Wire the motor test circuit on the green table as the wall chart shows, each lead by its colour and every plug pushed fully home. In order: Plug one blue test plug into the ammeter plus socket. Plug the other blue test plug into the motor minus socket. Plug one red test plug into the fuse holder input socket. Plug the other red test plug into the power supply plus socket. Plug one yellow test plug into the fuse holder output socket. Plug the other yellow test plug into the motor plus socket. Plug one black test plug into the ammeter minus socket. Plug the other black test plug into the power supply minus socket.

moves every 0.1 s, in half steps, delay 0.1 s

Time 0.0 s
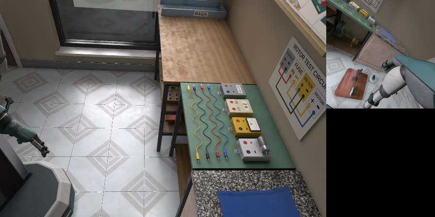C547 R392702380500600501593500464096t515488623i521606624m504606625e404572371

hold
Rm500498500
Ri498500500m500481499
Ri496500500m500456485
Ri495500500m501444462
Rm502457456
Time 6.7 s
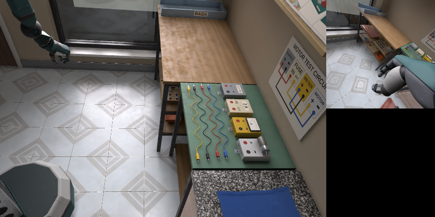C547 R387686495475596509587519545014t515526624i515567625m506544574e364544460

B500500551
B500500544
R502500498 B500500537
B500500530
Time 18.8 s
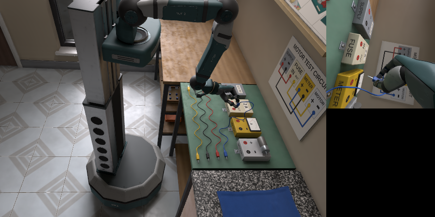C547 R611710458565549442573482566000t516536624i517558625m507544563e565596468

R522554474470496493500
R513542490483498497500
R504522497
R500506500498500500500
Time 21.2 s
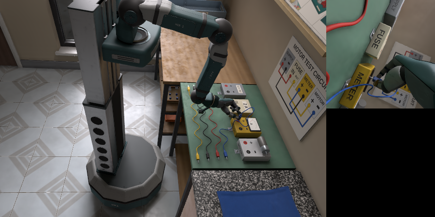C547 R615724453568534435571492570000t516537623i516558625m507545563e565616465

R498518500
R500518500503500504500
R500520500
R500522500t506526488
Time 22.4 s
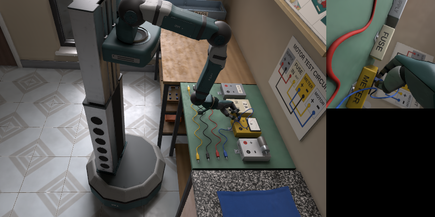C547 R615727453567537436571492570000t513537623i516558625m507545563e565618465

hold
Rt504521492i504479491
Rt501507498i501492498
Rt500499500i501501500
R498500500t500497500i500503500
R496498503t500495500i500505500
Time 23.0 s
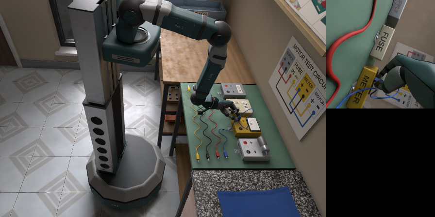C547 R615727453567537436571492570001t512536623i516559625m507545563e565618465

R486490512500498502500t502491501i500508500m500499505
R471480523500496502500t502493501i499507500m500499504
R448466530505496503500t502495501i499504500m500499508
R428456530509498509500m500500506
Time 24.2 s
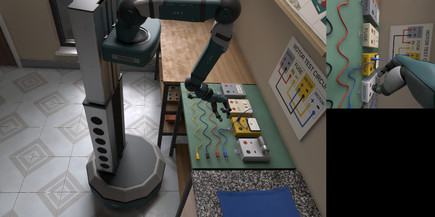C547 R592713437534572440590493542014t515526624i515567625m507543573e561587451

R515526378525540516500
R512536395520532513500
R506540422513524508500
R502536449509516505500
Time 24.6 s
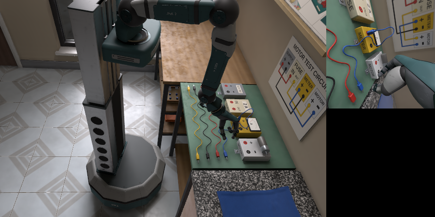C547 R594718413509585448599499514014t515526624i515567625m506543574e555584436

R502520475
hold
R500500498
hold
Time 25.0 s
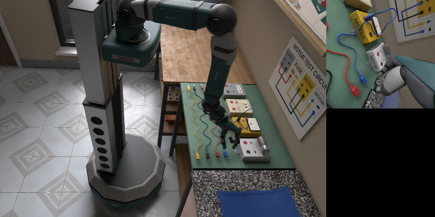C547 R594723406503587451600501507014t515526624i515567625m506543574e554588432

R500500500
hold
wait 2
R500520498
R500540498
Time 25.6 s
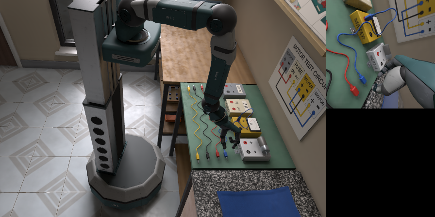C547 R594724406503587451600500507014t515526624i515567625m506543574e554589432

R498552498
R500550498500500498500
R500540498
R500530500
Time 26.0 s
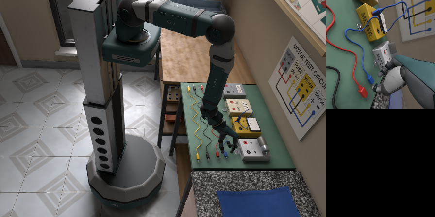C547 R594734406503587450600500507014t515526624i515567625m506543574e555599431

hold
R500506502500500500500
R500500500
hold
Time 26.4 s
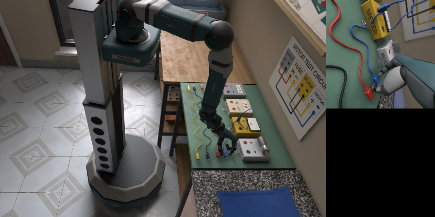C547 R594737406504587450600500507014t515526624i515567625m506543574e555601431

hold
Rt500505500i500495500
hold
Rt500505500i500495500
Rt500504500i500495500
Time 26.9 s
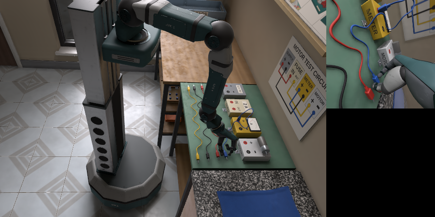C547 R594737406503587450600500507008t515530624i515563625m506543574e555601431

Rt500504500i500495500
Rt500504500i501495500
Rt500505500i501494500
Rt500505498i501494498
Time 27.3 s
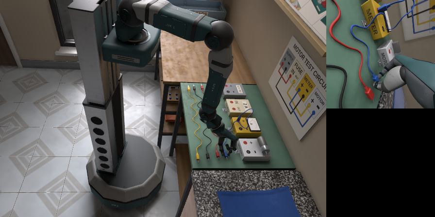C547 R594737406503587450600500507003t515534625i516559626m506543574e555601431

Rt502516494i503483493m500500497
Rt503527488i505473486
Rt503530486i505472485m501500497
Rt504530486i505472485m501500497
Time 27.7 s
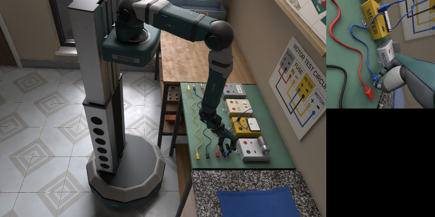C547 R594737406503587450600500507000t515535624i517557625m506543572e555601431

Rm500500497
Rm500500497
Rm500500497
R500486500502504498500
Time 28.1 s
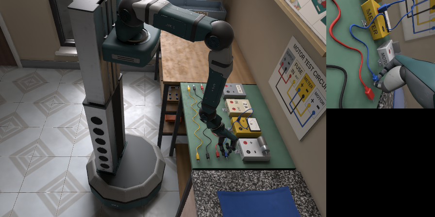C547 R594737406503587450600500507000t515536624i516557625m506544568e555601431

R500464500507510493500m500500497
R499442496512518488500
R499434494520526483500t505529487m500500497
R501434492525532478500
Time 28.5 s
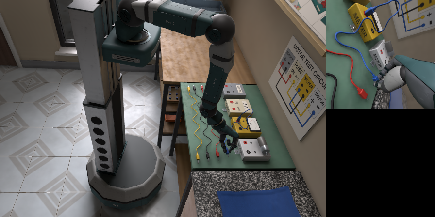C547 R594728405505589456600494498000t515536624i516557625m507544565e554595431

R500442490526536474500
R498452490528538473500m500501499
R498460490530538471500
R498468488530538471500
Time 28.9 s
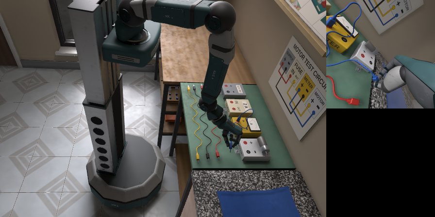C547 R594717405512595472593479470000t515536624i516557625m507544563e551585430

R498474488530536471500
R498476490530536469500
R500478490530534469500
R500484490530534469500
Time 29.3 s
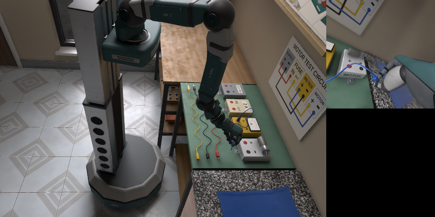C547 R595711403528595488575470441000t515536624i516557625m507545563e549582428

R500488490532534469500
R500492490531532467500
R503494491531532467500
R503498491531530465500
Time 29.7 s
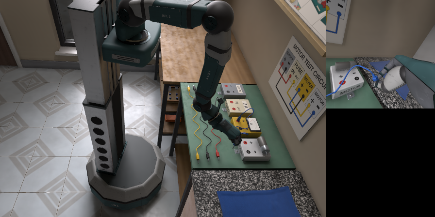C547 R596709402548588500552471420000t515536624i516557625m507545563e548584426

R503502491533530464500
R505508491533528464500
R507512493533526464500
R509516493533524466500
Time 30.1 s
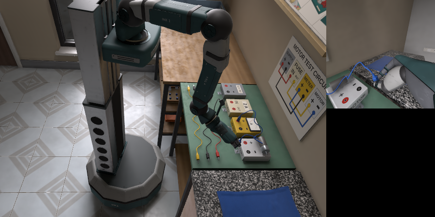C547 R598709400569572507528482406000t515536624i516557625m507545563e549589424

R511520494532522469500
R514526496526516472500
R514528498519512479500
R512524498512506486500
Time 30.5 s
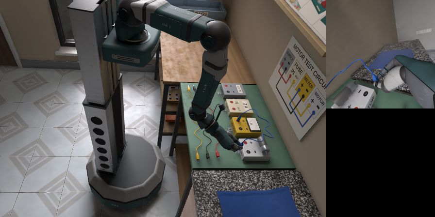C547 R602714400585552509511500401000t515536624i516557625m507545563e550601424

hold
hold
hold
hold
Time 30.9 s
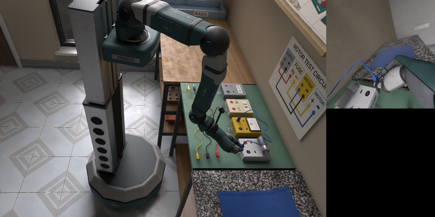C547 R602715399586550509510501401000t515536624i516557625m507545563e551603424

hold
hold
R500500500500500500500
hold
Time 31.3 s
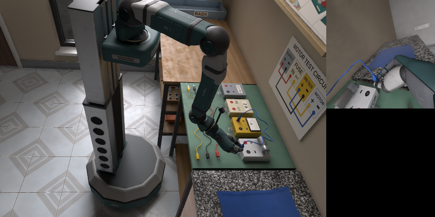C547 R602715399586550509510501401000t515536624i516557625m507545563e551603424

hold
hold
hold
hold
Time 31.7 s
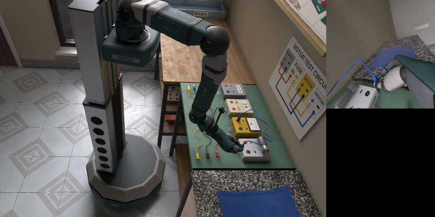C547 R602715399586550509510501401000t515536624i516557625m507545563e551603424

hold
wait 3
R502500500
R523500506500496500500
R545502513500492500500
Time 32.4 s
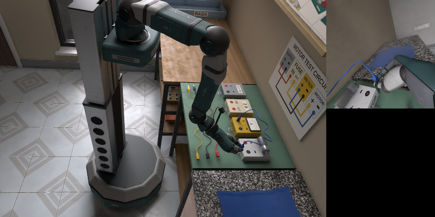C547 R603715399586550509510501401000t515536624i516557625m507545563e551603424

R559512517500490500500
R559524517500492500500
R543530514500494500500
R524528508t506529487i506472486
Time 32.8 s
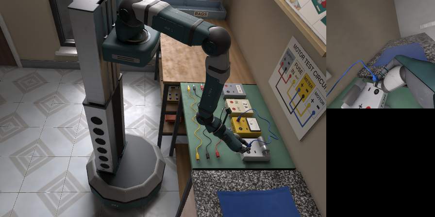C547 R613717403586550514516501401000t515536624i516557625m507545563e553606429

R509516503500498500500
hold
hold
R500500500
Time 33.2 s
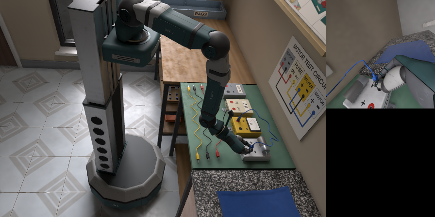C547 R616721404585550516518501402000t517536624i516557625m507545563e554610430

hold
hold
hold
hold
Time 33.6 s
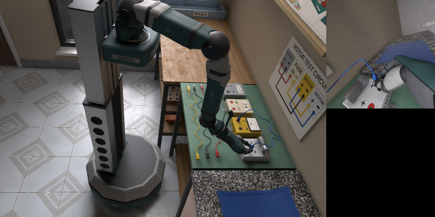C547 R617721404585550516518501402000t518536624i516557625m507545563e554610430

hold
hold
R498504500494498499500t502529487
R498508500488496498500
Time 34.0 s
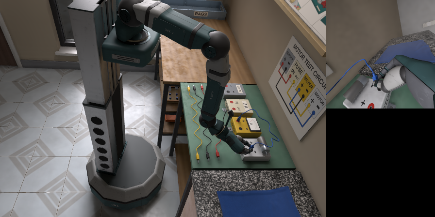C547 R617721404585550516518501402000t518536624i516557625m507545563e554610430

R500510500
R502506500496498499500
R500506500
R498506500
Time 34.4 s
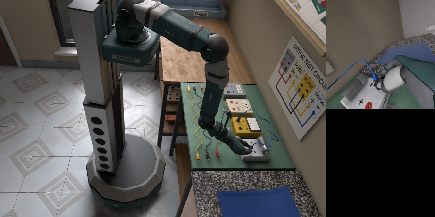C547 R616723404585550515520495402000t517536624i516557625m507545563e554613430

R500504500500500500500
R500502500
hold
hold
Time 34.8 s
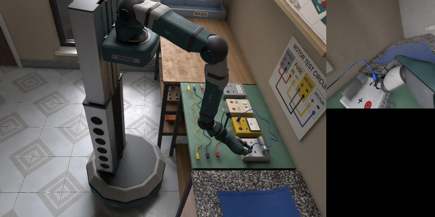C547 R616724404585550515520495402000t517536624i516557625m507545563e554614430

hold
R500506500
R500512500
R500518500
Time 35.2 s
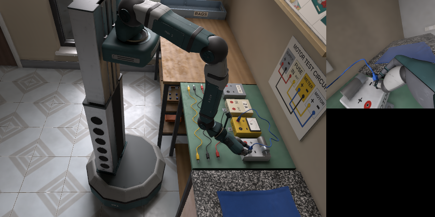C547 R616724404585550514520495402000t517536624i516557625m507545563e554615430

R500520500t501529487i506471485
R500520500
R500522500
R500524500
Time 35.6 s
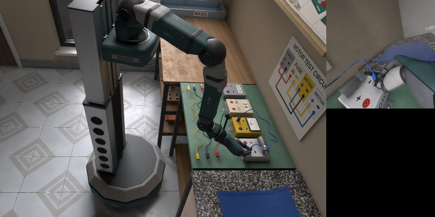C547 R616727404586549514519495402000t518535624i516557625m507545563e553618430

R500526500
R500522500
hold
R502510500
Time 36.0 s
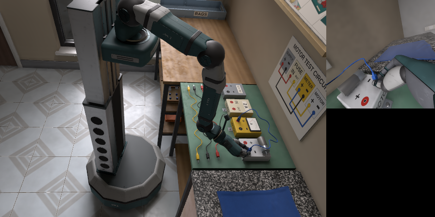C547 R616728404586549514519494402000t520536624i516557625m507545563e553620430

R502502500
hold
hold
hold
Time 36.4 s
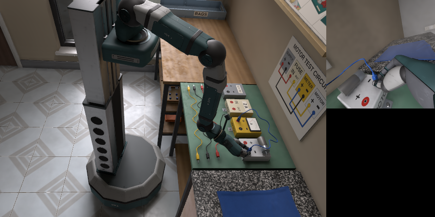C547 R616728404586550514520495402000t519536624i516557625m507545563e553619430

R500500500500500500500
hold
R502502500
Rt501529487
R500500500
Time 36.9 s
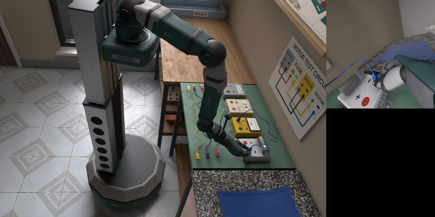C547 R616728404586550514520495402000t518536624i516557625m507545563e553619430

hold
hold
hold
Rt501521492i504479491
R500504500t500506498i501494498
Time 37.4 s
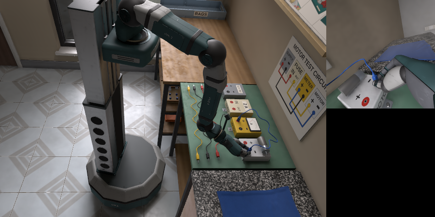C547 R616727404586550514520495402000t519536624i516557625m507545563e553618430

R500506500500500502500t500499500i500501500
Rt500497500i500503500
Rt499495500i499505500m500500501
Rt497491500i499509500m500499505
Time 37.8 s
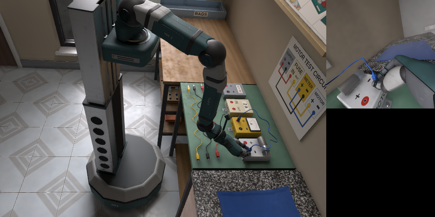C547 R616728404585550515520495402004t519533624i516560625m507545563e553619430

Rt497493500m500499504
Rt497496500i499508500m500499507
Ri500503500
Rt497499500i500500499m500500505
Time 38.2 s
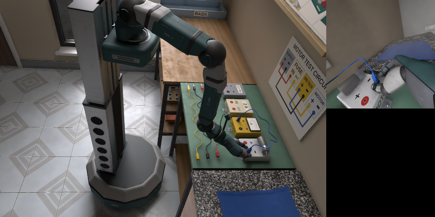C547 R616728404585550515520495402015t517527624i515569625m507543570e553619430

Ri500498500
R500500498t496499500m499500502
R493498497m499500502
R481488497500502500500t496499501
R463476496500504502500
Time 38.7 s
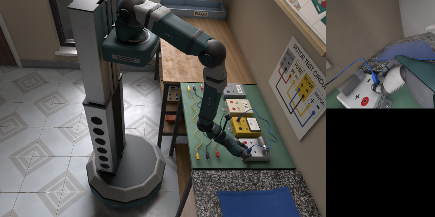C547 R616728404585550514519495402014t516526624i515568625m506543573e553618430

R444462493499506504500t499500500
R426452491496506511500t501501500
R412448494491502522500
R412450496487498532500t502501500
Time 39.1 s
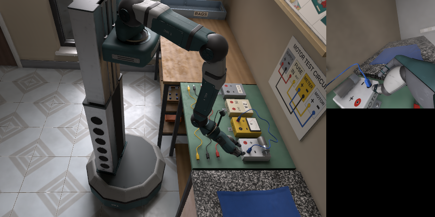C547 R602720402583555510516494401015t514526625i515568625m506543574e551604425

R433466498480488538500
R460484502474480539500
R479496505470474539500
R487500506469470537500
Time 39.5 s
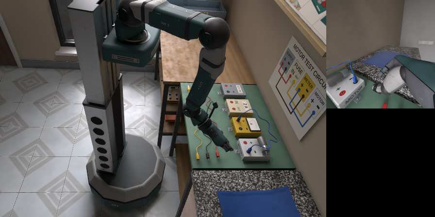C547 R590715401567574507525486404014t515526625i515568625m506543574e548594422

R493502505469468535500
R497506507469468535500
R499508506469466533500
R501508508471466533500
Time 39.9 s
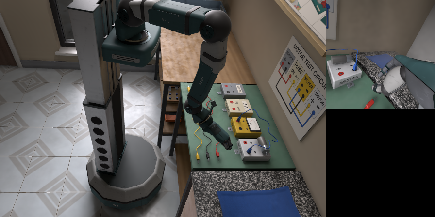C547 R587716402545589500550475417014t515526625i515568625m506543574e548589423

R501510508471466533500
R501510508470464531500
R502512510470464531500
R502512510470462529500
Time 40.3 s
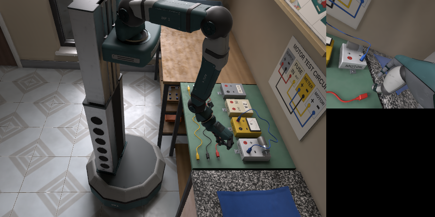C547 R586718403524596489575474439014t515526625i515568625m506543574e548587425

R500512510470462529500
R499512508472462529500
R499514508472462529500
R499514508472462529500
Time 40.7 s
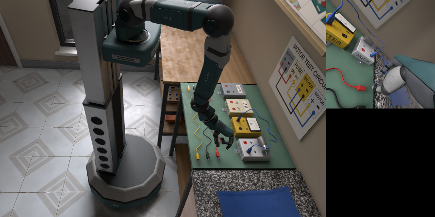C547 R585721404508595470594483470014t515526625i515568625m506543574e550587427

R498514511475464524500
R500512510479468522500
R499510506482474517500
R499506504488482512500
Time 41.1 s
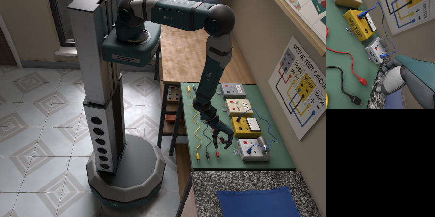C547 R585723406502590457600495494014t515526625i515568625m506543574e551587429

hold
R500500500498498502500
hold
hold
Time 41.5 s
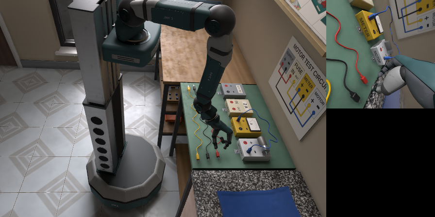C547 R584724406500588452600501502014t515526625i515568625m506543574e552588429

hold
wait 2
R500530498498500498500
R499560496
R499566496
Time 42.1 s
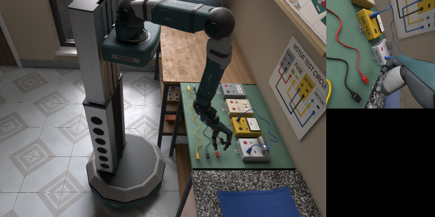C547 R584730405501587451600500502014t515526625i515568625m506543574e553594429

R502550498
R500526500498500498500
hold
hold
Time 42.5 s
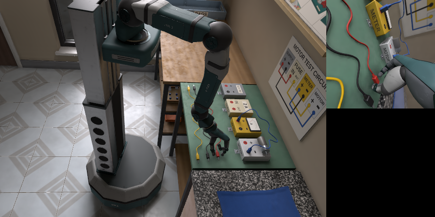C547 R585737405502587450600500502014t515526625i515568625m506543574e553601428

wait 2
Rt500506500i500495500
R500502500
Ri501494500
Rt500505500i501494500
